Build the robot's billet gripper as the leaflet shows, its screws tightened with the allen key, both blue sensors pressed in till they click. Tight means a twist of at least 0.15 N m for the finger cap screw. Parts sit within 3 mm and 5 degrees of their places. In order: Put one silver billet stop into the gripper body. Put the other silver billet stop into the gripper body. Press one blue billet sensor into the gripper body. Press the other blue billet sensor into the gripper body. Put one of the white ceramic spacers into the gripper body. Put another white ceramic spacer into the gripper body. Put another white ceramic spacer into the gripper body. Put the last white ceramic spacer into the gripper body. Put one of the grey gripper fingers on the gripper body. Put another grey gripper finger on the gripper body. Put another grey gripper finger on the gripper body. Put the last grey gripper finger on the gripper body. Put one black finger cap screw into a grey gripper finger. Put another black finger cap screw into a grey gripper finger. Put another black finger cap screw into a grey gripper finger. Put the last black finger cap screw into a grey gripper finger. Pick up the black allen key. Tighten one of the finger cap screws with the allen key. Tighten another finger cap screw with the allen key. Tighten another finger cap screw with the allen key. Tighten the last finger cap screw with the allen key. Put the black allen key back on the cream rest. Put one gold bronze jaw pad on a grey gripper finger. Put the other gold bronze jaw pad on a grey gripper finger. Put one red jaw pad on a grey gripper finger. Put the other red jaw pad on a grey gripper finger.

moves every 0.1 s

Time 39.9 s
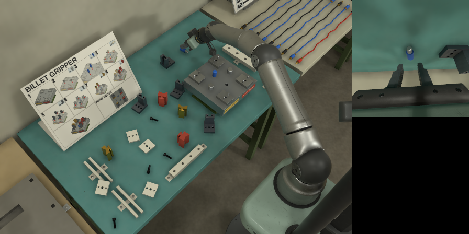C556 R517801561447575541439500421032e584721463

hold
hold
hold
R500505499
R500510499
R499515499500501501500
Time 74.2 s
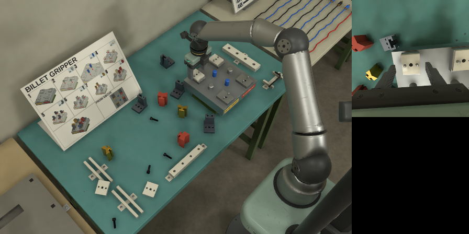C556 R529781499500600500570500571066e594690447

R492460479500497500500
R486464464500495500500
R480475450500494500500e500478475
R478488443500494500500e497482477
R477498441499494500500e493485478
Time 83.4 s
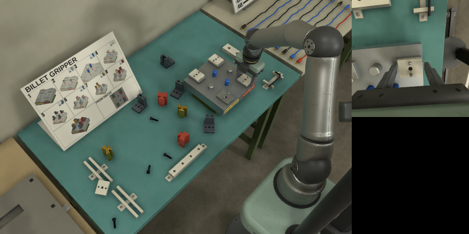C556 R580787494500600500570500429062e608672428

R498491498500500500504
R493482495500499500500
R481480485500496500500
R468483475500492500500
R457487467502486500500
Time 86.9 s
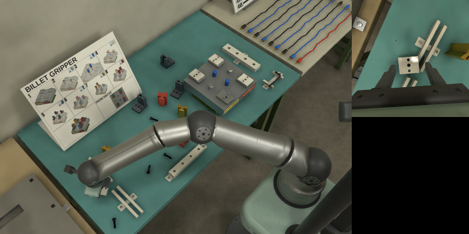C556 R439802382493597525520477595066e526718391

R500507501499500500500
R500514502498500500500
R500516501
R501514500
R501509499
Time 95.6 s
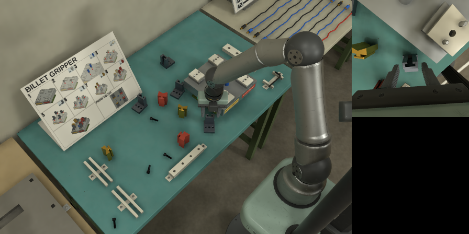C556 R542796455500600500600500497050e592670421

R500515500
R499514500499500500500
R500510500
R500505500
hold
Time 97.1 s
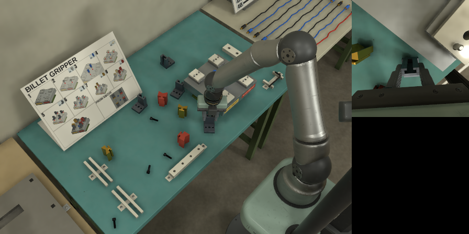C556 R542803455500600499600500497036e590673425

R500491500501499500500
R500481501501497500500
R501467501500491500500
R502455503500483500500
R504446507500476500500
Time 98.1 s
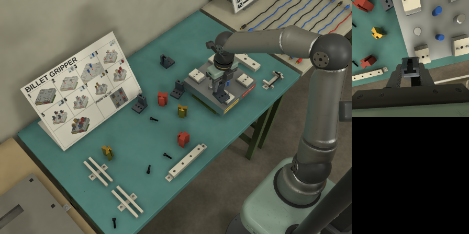C556 R550766469500600500579500561036e606664413

R514513524500487500500
R507512512500494500500
R502507504
hold
hold
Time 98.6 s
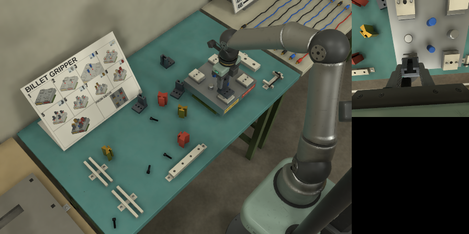C556 R554772476500600500570500571036e607666419

hold
R500502499
R500505499
R500505500
R500504500
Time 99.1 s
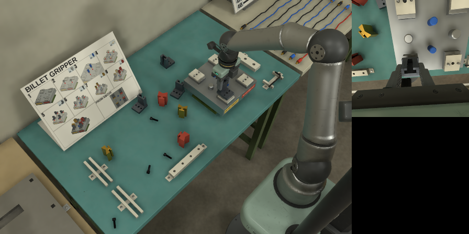C556 R554774476500600500571500571036e607667420

R501505500499500499500
R500506500
hold
hold
R500500499500500500510
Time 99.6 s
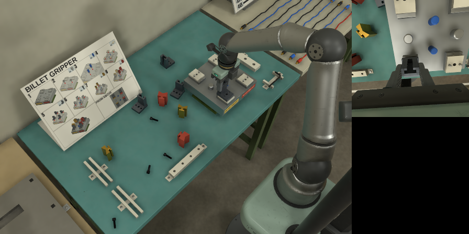C556 R554776476501600499570500571036e607668422

hold
hold
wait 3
R501492500
R499483501
R493475504
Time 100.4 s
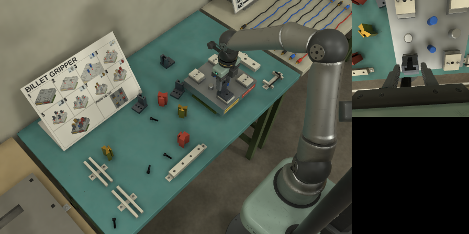C556 R554772476501600499571500571046e607667420

R484472509
R469475518500499500500
R456482525500497500500
R450493529500495500500e477526537
R449503529501493501500
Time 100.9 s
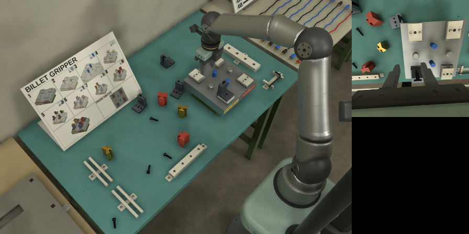C556 R536761486501600499567500574046e599673429

R451516528501492501500
R455529525500491500500
R464542520500492500500
R475550515501493501500
R484550509
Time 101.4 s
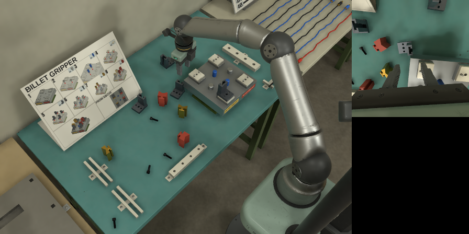C556 R514778498500600499556500583046e583694446

R492545505501498500500
R497533502e496516510
R499520500
R500510500
R499505500
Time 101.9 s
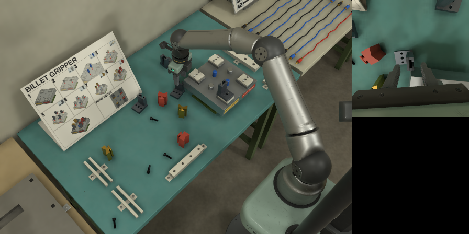C556 R512794500500600500554500584046e580701450

R500502500
hold
hold
hold
R500505500500500501486
R500510500
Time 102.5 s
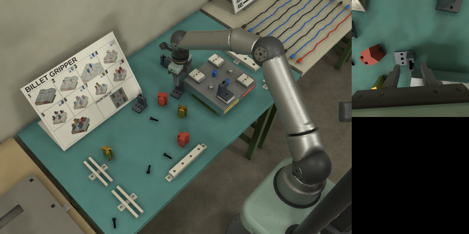C556 R512795500500600500554500584042e580702451

R500514500
R500515500
R500514500
R500510500
R500506500
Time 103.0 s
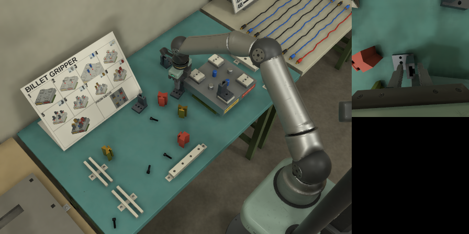C556 R512802500500600500554500584032e579705452

hold
hold
hold
R500499500500500500468
hold
R500500500
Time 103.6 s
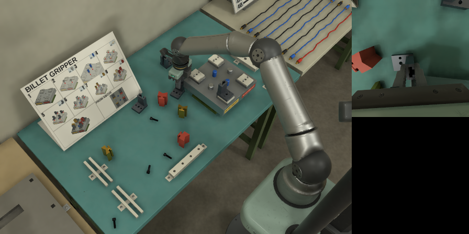C556 R512802500500600500554500584017e579705452

hold
hold
hold
R495496498
R491490496500500499500
R492477497
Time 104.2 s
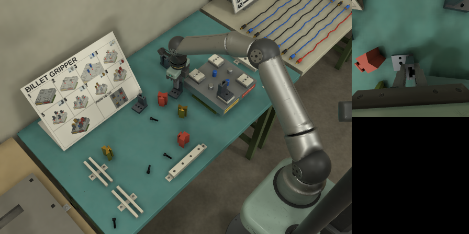C556 R509800498501600500554500584018e577705451

R497466499
R500462500
R500462500
R500463500
R503464500500499500500
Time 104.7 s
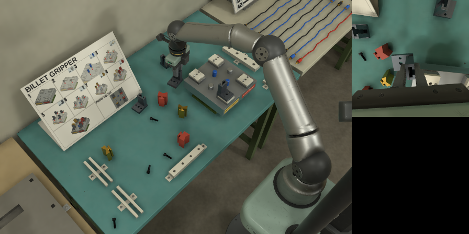C556 R509780498500600500554500584018e579697447

R516466500500492500500
R532471499500483500500e531479495
R544479500500475500500e540478496
R549488500499470500500
R551493499499468500500
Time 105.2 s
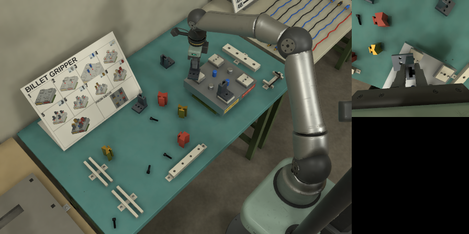C556 R530768498500600500515500599018e595686444

R552495499500467500500
R552497499500467500500
R552499499499467500500
R552501500499467500500
R551502500500468500500e537495492
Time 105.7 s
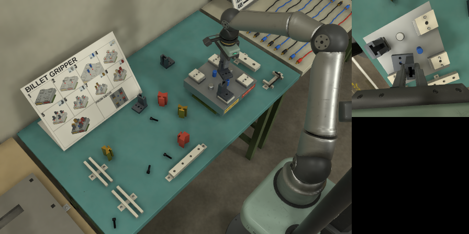C556 R559768498500600500453500588018e617679438

R547504499500472499500e534497492
R541505499500477499500
R528506499499486500500
R517506500499494500500
R508504500
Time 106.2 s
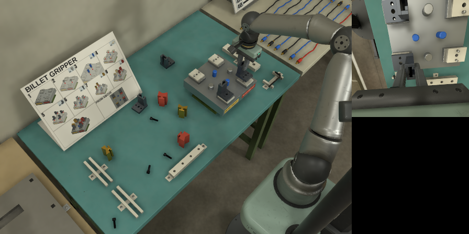C556 R575772498500600500429500571018e630678435

R504501500
hold
hold
hold
R500501500
R500504500501499500500
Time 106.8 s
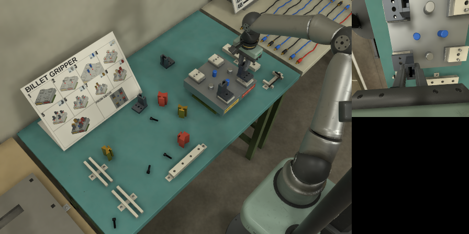C556 R576772498500600500429500571018e630678435

R499505500
R500504500500500500500
R500504500
R500505500
hold
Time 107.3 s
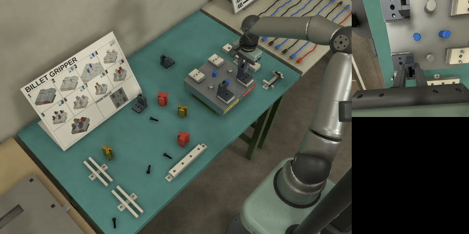C556 R576776498500600500429500570018e630679436

hold
R500501500500500500510
hold
hold
hold
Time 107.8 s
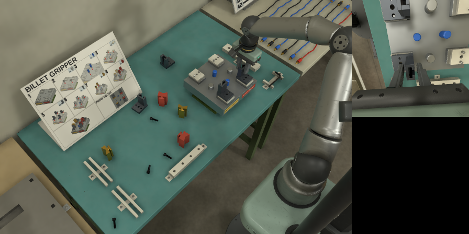C556 R576776498500600500429500570028e630679437

R500491500500500500504
R500481500500501501500
R497468499501504501500
R491457499501508501500
R479452497501514502500
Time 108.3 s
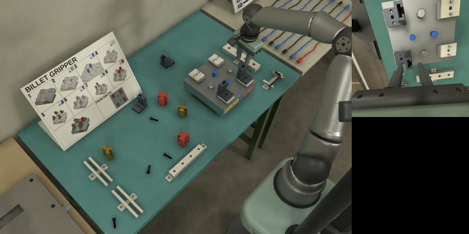C556 R573760498498600501436498577032e629675431

R468454495501518503500
R455466492501520503500e479494495
R445482491501521503500
R440498491501522504500
R440509490501522505500
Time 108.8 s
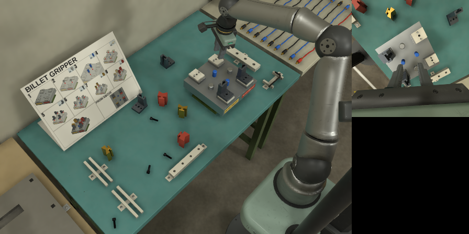C556 R545748493493600505471493595032e616672429

R442516490501521505500
R442521491501521504500
R443525491501521505500
R445528491500521505500
R448529491500521506500e466517512
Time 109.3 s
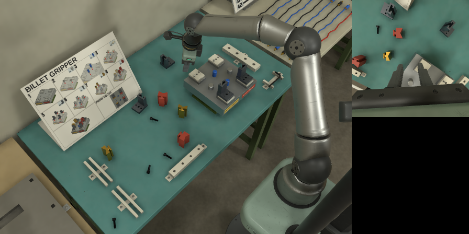C556 R514761488488599510512492599032e596678435

R448532491500521506500
R449533492500521506500
R449535492499521506500
R451536492499520506500
R453536492499519506500
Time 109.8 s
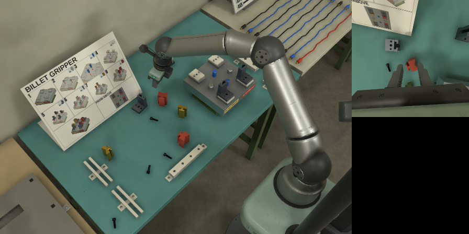C556 R486781483482597514550497587032e575690438

R457535493499516505500
R465531495500511504500
R477523497
R487515499500502501500
R495508500500501501500
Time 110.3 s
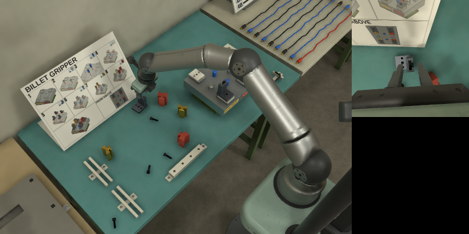C556 R471794480480597516562500578032e560702438

R498503500
hold
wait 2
R500500500
R500501500
R500505500
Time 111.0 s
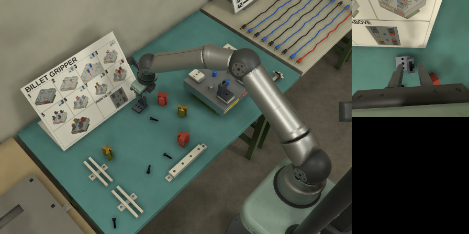C556 R471794480480597516562500579032e560702438

R501510500500499500500
R501514500
R500516501
R500514500
R500511500
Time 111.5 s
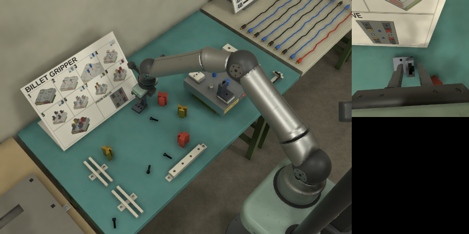C556 R471801480480597516561500579032e558705439

hold
Re501502503
hold
hold
R500501500500500500468
